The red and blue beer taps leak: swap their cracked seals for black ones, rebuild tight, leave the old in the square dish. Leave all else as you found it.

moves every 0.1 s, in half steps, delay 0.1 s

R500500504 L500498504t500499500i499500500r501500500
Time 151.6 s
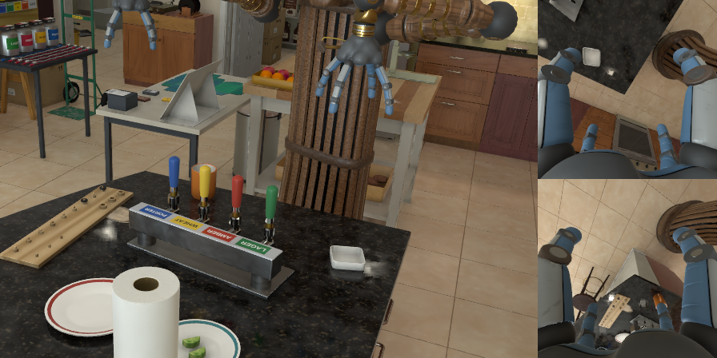C524 R380614805500600500581500441195t500390679i609500679m500609679r391500679e465552747 L564614661500600500419500559195t500610679i610500679m500390679r390500679e663556692

R502492499504502500500t500506500i494500500m500494500r506500500 L497498504500504500500t500494500i494500500m500506500r506500500
R506480490513504499500t500512500i489500500m500489500r511500500 L495498503500512500500t500488500i488500500m500512500r512500500
R511470482523508501500t500511500i489500500m500489500r511500500 L492500502500520500500t500489500i488500500m500512500r512500500
R513462481531510503500t500509500i489500500m500489500r511500500 L489500501500524500500t500491500i489500500m500511500r511500500
R512456484535510505500t500506500i489500500m500489500r511500500 L489500501498526501500t500494500i489500500m500511500r511500500
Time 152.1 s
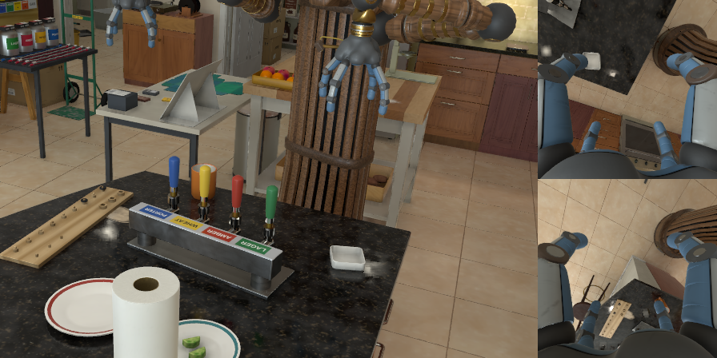C524 R382609802499599513578509438176t500402679i598500679m500598679r402500679e470555745 L562614661500600500426500568175t500597679i597500679m500403679r403500679e662557691

R510456490535510505500t500505500i489500500m500489500r511500500 L488500502498528501500t500495500i489500500m500511500r511500500
R509458495534512508500t500505500i489500500m500489500r511500500 L486500503500528500500t500495500i489500500m500511500r511500500
R506458499533512509500t500507500i489500500m500489500r511500500 L486500503500528500500t500493500i489500500m500511500r511500500
R504458500534510511500t500508500i489500500m500489500r511500500 L488500502500526500500t500492500i489500500m500511500r511500500e484504488
R505458502534510511500t500508500i489500500m500489500r511500500 L488500502499526498500t500491500i488500500m500511500r511500500
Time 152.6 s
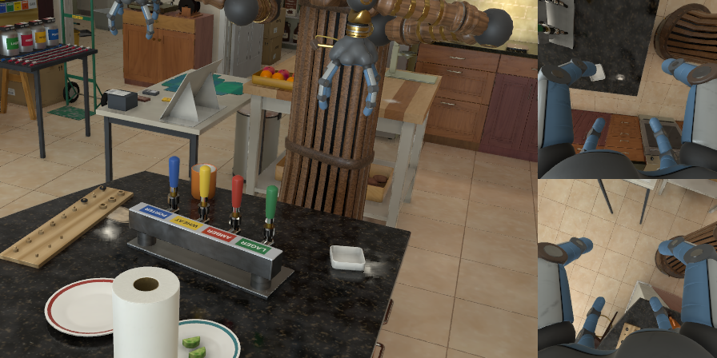C524 R384596800495589545569536437149t500412679i581500679m500581679r419500679e480568740 L559615660500600500447500585149t500588679i581500679m500419679r419500679e659561688

R507458501534512511500t500508500i489500500m500489500r511500500 L488500502499528498500t500491500i488500500m500511500r512500500
R507458501533512514500t500509500i489500500m500489500r511500500 L489500504500528500500t500491500i488500500m500512500r512500500
R508458502533512514500t500509500i488500500m500488500r512500500 L489500501500528500500t500491500i488500500m500512500r512500500
R508458502533512514500t500509500i488500500m500488500r512500500 L488500502498526501500t500491500i488500500m500512500r512500500
R508458502533512514500t500509500i488500500m500488500r512500500 L488498502498526501500t500490500i488500500m500512500r512500500
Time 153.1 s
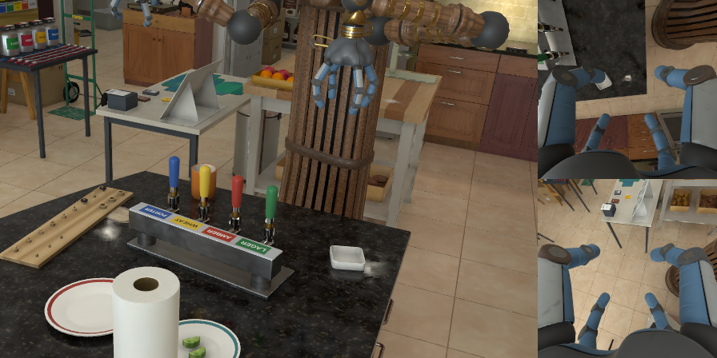C524 R386584800491570571556563446119t500426679i564500679m500564679r436500679e483583739 L556615660500600500471500596117t500573679i563500679m500436679r437500679e656562686

R508458502533512514500t500511500i487500500m500487500r513500500 L488498502500528500500t500488500i488500500m500513500r512500500
R509460504533512514500t500512500i487500500m500487500r513500500 L488500502500528500500t500488500i487500500m500513500r513500500e484492493
R510462501531512515500t500512500i487500500m500487500r513500500 L488500502500528500500t500488500i487500500m500513500r513500500e488468500
R510462501531512515500t500513500i487500500m500487500r513500500 L488498502500528500500t500487500i487500500m500513500r513500500e487474498
R513462502533514514500t500513499i487500499m500487499r513500499 L489498504500526500500t500487500i487500500m500513500r513500500e486498492
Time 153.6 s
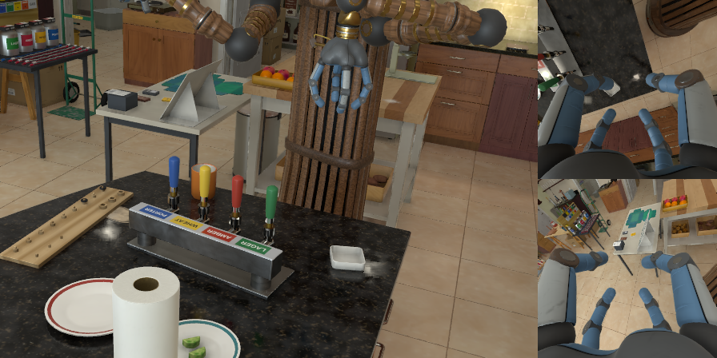C524 R389571800492544590540584463083t500443679i546500679m500546679r454500679e482597740 L553616659500600500498500600081t500555679i544500679m500455679r455500679e653561685

R513464499533514514500t500513499i487500499m500487499r513500499 L488500502500526500500t500487500i489500500m500512500r511500500e484510488
R512468498533514514500t500513500i494500500m500494500r506500500 L488502502500528500500t500487499i494500499m500506499r506500499e484510488
R514468497531514515500t500512500i495500500m500495500r505500500 L488502502500528500500t500487499i496500499m500504499r504500499
R514470497530514513500t500511500 L488500502498528501500t500496498i492500497m500508497r508500497
R517470497532516512500t500503498i491500497m500491497r509500497 L488498502498526501500t500489495i479500491m500521491r521500491
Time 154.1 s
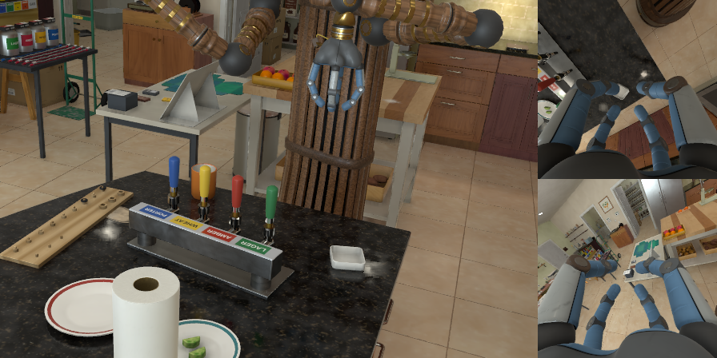C524 R393561798500514599524596486049t500463679i532500679m500532679r468500679e477610744 L549616659500600500525500597047t500535678i532500679m500468679r468500679e650561683

R516472496533518514500t500510495i480500491m500480491r520500491 L488498502500526500500t500497501i500500501m500500501r500500501
R515474494531518515500t500501500i499500500m500499500r501500500 L488500502500528500500t500494499i495500498m500505498r505500498
R517478493530518513500t500507498i494500497m500494497r506500497 L488500502500528500500t500488495i488500493m500513493r513500493
R518478492532518512500t500496503i511500505m500511505r489500505 L489500501500528500500t500502501i507500502m500493502r493500502
R518480492530518513500t500499502 L489500501500528500500e483504491
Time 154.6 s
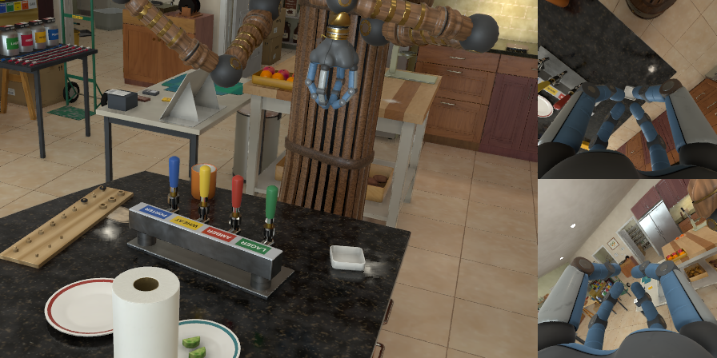C524 R399552795516486598511599513031t500472676i522500675m500522675r478500675e470621750 L546617659500600500549500587019t500523674i516500672m500484672r484500672e647564681

R518482492529520511500 L488500502500526500500i515500507r485500507
R518484492530520513500 L489500504498526501500m500493503
R517486490528522514500 L488500502498528501500
R519488489527522512500 L488500502499528498500e482494492
R519490489527522512500 L488500502499528498500e485472497
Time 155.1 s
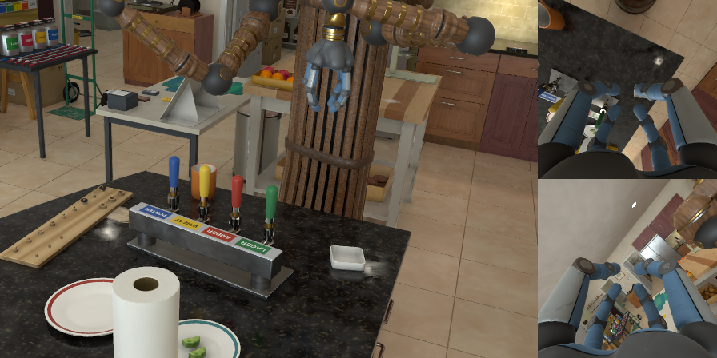C524 R405547791536463586504592538041t500469679i530500679m500530679r470500679e462631757 L543617658499600500571500571043t500532678i531500679m500469679r469500679e644566679

R519492489527524515500 L488500502500528500500e486470499
R519492489525524516500 L490498503500526500500
R519494489525524516500 L489498504500526500500
R519496489525526516500e465510524 L489500501500528500500
R518496487523526517500 L488502500500528500500
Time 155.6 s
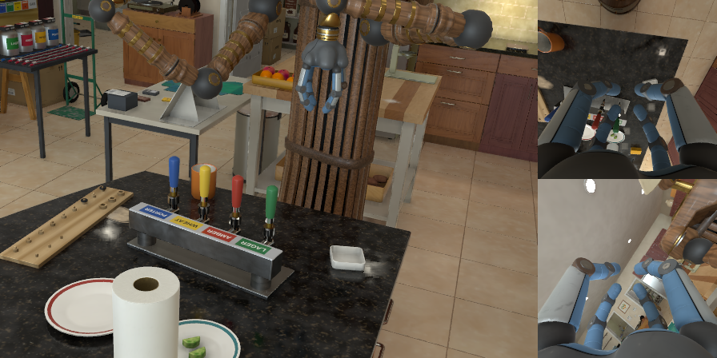C524 R411545786559451565502581559041t500469679i530500679m500530679r470500679e453637765 L540618658500600500587500550043t500532678i531500679m500469679r469500679e642562678

R520496487521526518500 L488500502498528501500
R520498487521526518500 L488500502498528501500
R519500489520526519500 L488500502500528500500
R516500488521526521500 L488500502500526500500e482504492
R517502486521526520500 L488500502500526500500
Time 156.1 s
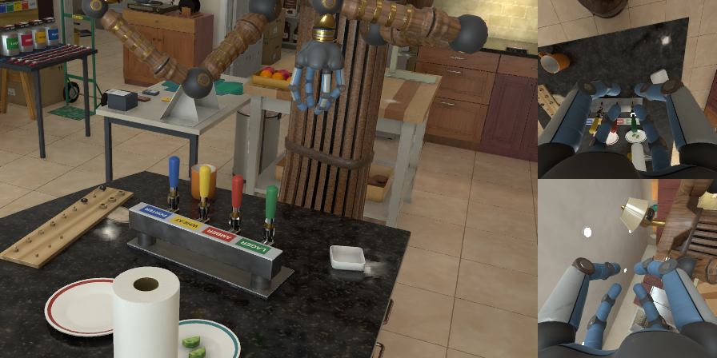C524 R418544780579453538505568573041t500469679i530500679m500530679r470500679e444639771 L537618657500600500597500524043t500532678i531500679m500469679r469500679e639565677

R518504487519526521500e455504539 L489500504500528500500
R517506486517524522500e444508555 L489500501500528500500
R515506485518524524500e439508564 L489500501500528500500
R515510485518524524500e440504566 L488500502498528501500
R515512485518524524500e442500565 L488500502498526501500
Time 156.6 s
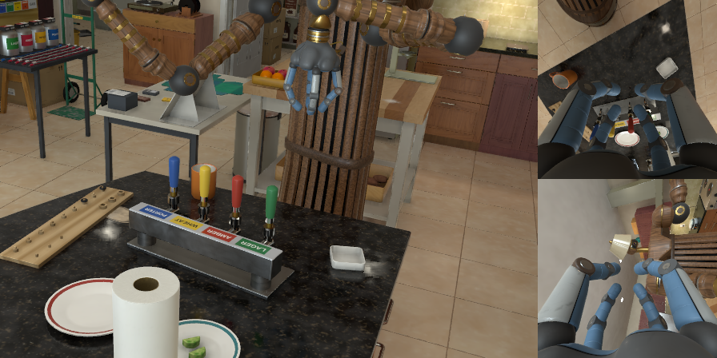C524 R423547773594467511510555583041t500469679i530500679m500530679r470500679e432641783 L533619657500600501600500498043t500532678i531500679m500469679r469500679e635566675

R512514484518522524500e443496566 L488500502499526498500
R511514482518522524500e444492568 L489500501499528498500
R508518482519522526500e446488567 L489500501500528500500
R508520482517522527500e447484569 L489500501500526500500
R506522483517522527500e450480570 L489500501500528500500
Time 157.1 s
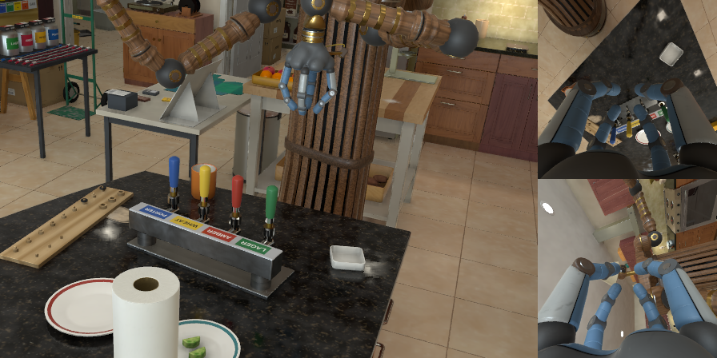C524 R426552766599490488515542589041t500469679i530500679m500530679r470500679e417640801 L530620657500600500596500471043t500532678i531500679m500469679r469500679e632567674

R505524484519520526500e451474569 L489500501498528501500
R502526483520520528500e454470569 L489500501498528501500e485494497
R499528482518520529500e454466569 L489500501500528500500e486474499
R497532483520518528500e457462570 L491500500500526500500e486474499
R495534482520518528500e460458571 L491500500500526500500e485492497
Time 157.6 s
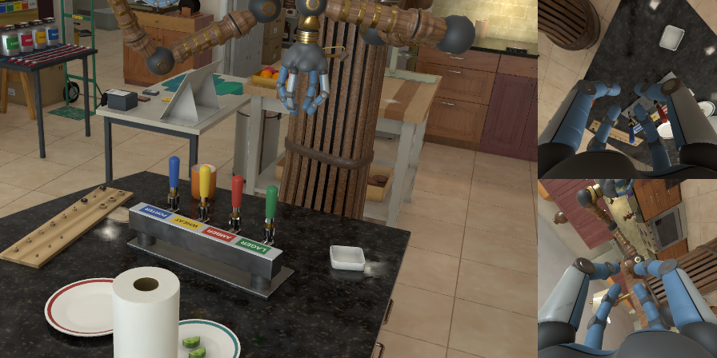C524 R426561759594518471522530593041t500469679i530500679m500530679r470500679e404634820 L527620656500600500585500447043t500532678i531500679m500469679r469500679e629565673

R493536483520518528500e462452572 L491500500500528500500e483504494
R490538483520518528500e464446571 L491500500500528500500e483508494
R487538485520518528500e466440570 L489500501498526501500e483508494
R485540485522518527500e469434568 L489502501498526501500e483510494
R483542486522516527500e472426564 L491500500500528500500e481510495
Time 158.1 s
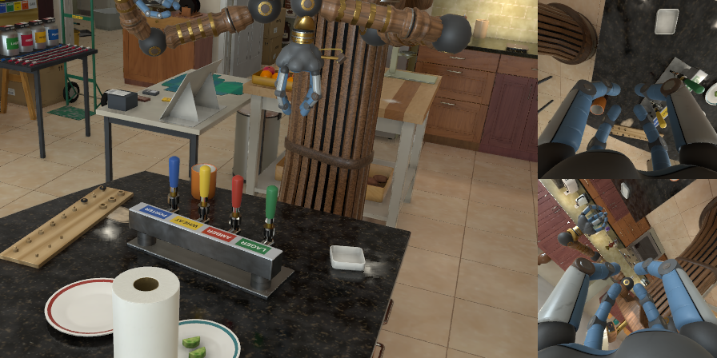C524 R422574754580547464531518593041t500469679i530500679m500530679r470500679e394621840 L523621656500600500568500427043t500532678i531500679m500469679r469500679e626565672

R481544486522516527500e474420560 L491500500500528500500e480506493
R476546486522516527500e478412556 L491502500500528500500
R474546487522516527500e483406547 L491500500500528500500
R473548488523516528500e488406539 L491500500500528500500
R470550487523516528500e492420518 L490500499500526500500
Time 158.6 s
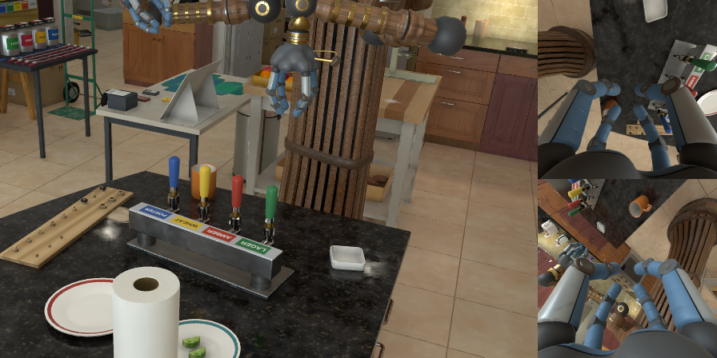C524 R414588749561572467542506591041t500469679i530500679m500530679r470500679e388599856 L520621656500600500545500411043t500532678i531500679m500469679r469500679e623566671

R467550486522516527500 L492502498500526500500
R463552484520514528500 L491502500498528501500
R461554480521514529500 L489502501498528501500
R460554479523514528500 L491500500500528500500
R459556477523514528500 L491500500500528500500
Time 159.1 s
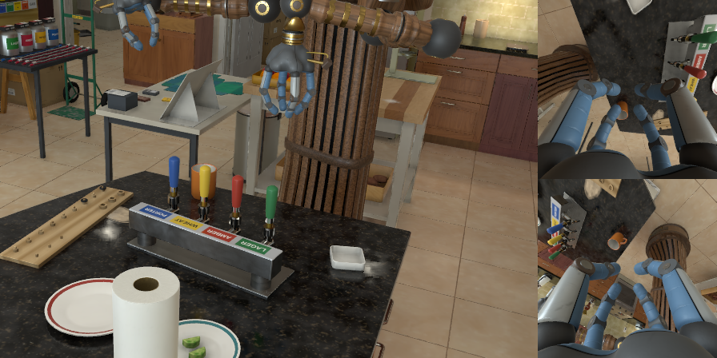C524 R403604745536591478553499585041t500469679i530500679m500530679r470500679e387584857 L517622655500600500520500402043t500532678i531500679m500469679r469500679e619568670

R458558471521514529500 L491500500501526502500
R456564463521514529500 L491500500501526502500e485502497
R456568454519514530500 L491500500500528500500
R461566451516512528500 L493500499498526501500
R470560450514508524500 L493500499498520501500
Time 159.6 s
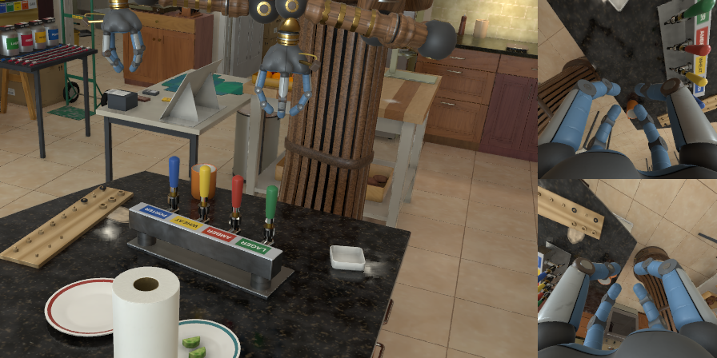C524 R389623735510599495564498577041t500469679i530500679m500530679r470500679e387576843 L514622655500600500494500400043t500532678i531500679m500469679r469500679e616569669

R483540466509504516500 L498500501500512500500
R497514486
R503500501499500503500
hold
hold
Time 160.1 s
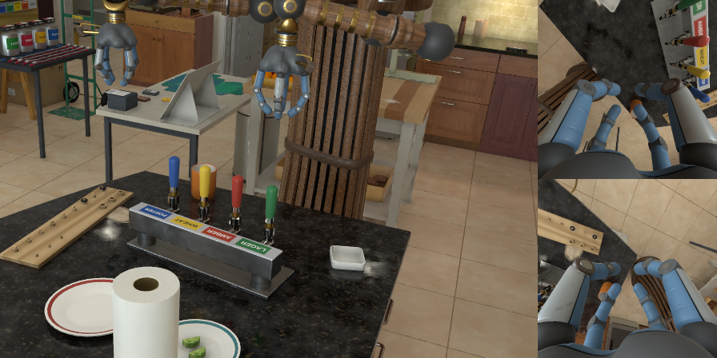C524 R385630729501600500566499575041t500469679i530500679m500530679r470500679e388574833 L513622654500600500486500401043t500532678i531500679m500469679r469500679e615570669

hold
L500500500
R504498500
hold
hold
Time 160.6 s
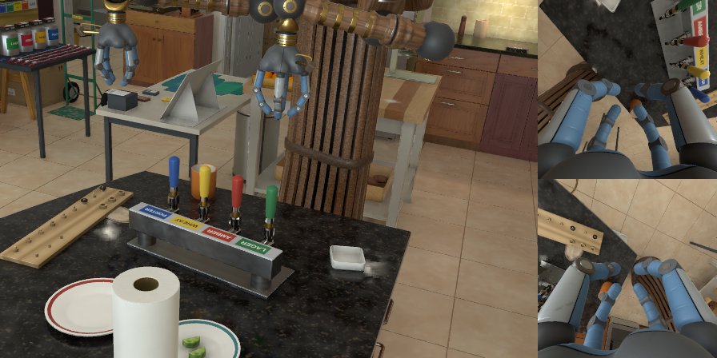C524 R385630729500600500566500575041t500469679i530500679m500530679r470500679e388574833 L513623654500600500486500401043t500532678i531500679m500469679r469500679e615570669

hold
hold
B501501501
B505504504
B512510511
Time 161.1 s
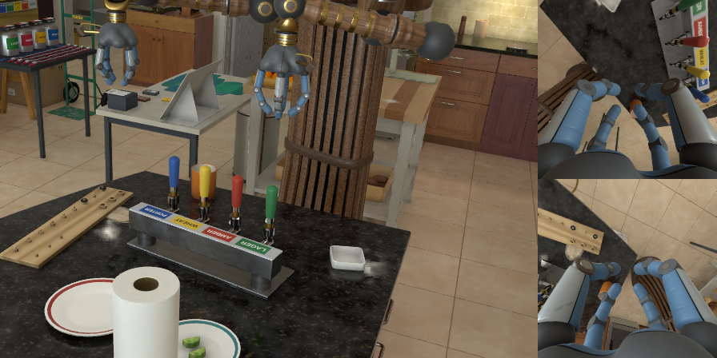C524 R385630729500600500566500575041t500469679i530500679m500530679r470500679e388574833 L513622654500600500486500401043t500532678i531500679m500469679r469500679e615570669

B521517518
B528523524
B532528528
B535531531
B536531531
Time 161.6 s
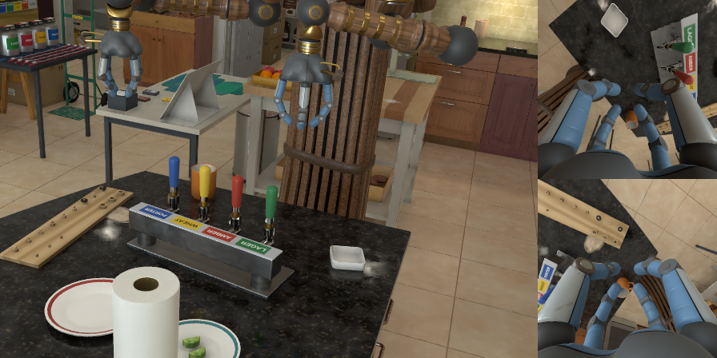C524 R396631696501600500560499580041t500469679i530500679m500530679r470500679e390574804 L530623632500600500495500400043t500532678i531500679m500469679r469500679e628570658

B534529530
B529526527
B524521523
B518515517
B511509510
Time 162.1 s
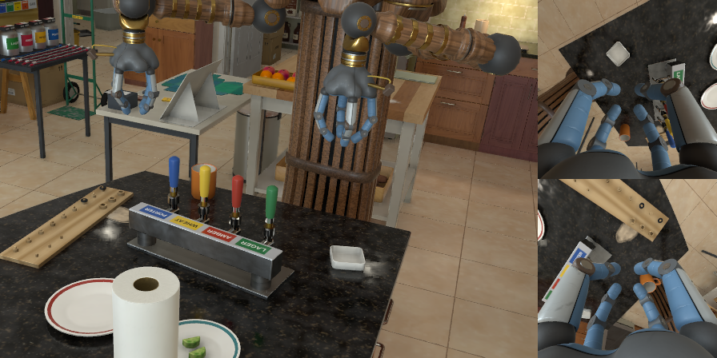C524 R414630658500600500551500586041t500469679i530500679m500530679r470500679e396574764 L553623608500600500505500400043t500532678i531500679m500469679r469500679e650570644

hold
hold
hold
hold
hold
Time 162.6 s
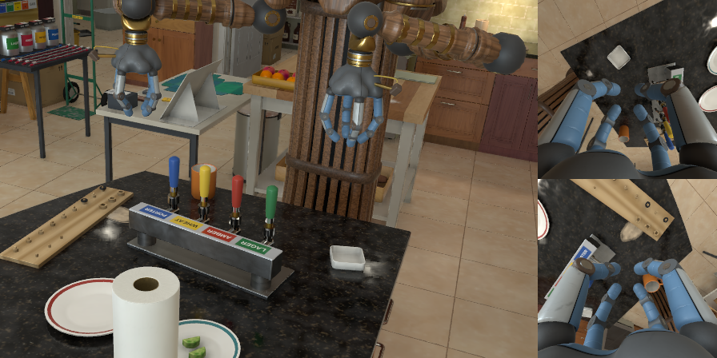C524 R415630656500600500550500586041t500469679i530500679m500530679r470500679e397574758 L555622608500600500506500400043t500532678i531500679m500469679r469500679e653570642

hold
hold
hold
hold
hold
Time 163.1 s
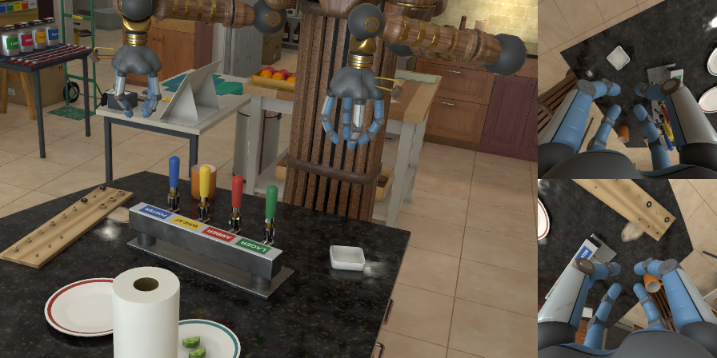C524 R415630654500600500550500586041t500469679i530500679m500530679r470500679e397574757 L555623606500600500506500400043t500532678i531500679m500469679r469500679e653570642

R507510489 L485502505
R515522470500502500500 L467508502
R523532455500516500500 L448514502500502500500
R525536448498530501500 L435518502e434504479
R524534457499536503500 L422520506500504500500e424504478
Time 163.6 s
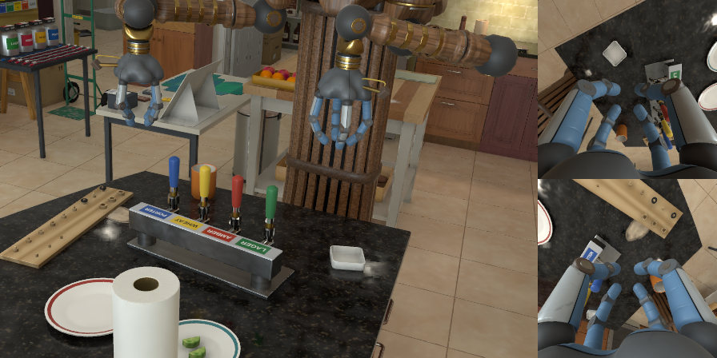C524 R419636647501600500557499582041t500469679i530500679m500530679r470500679e399576751 L547625607500600500505500400043t500532678i531500679m500469679r469500679e647571639

R517524469499540503500 L413518509498504501500e415508479
R510510484498548501500 L407518511498504501500e410514481
R504502499497556499500 L407520511e409512485
R501498504500560500500 L408522509498504501500e408512490
R501498504500556500500 L408522509e408514494
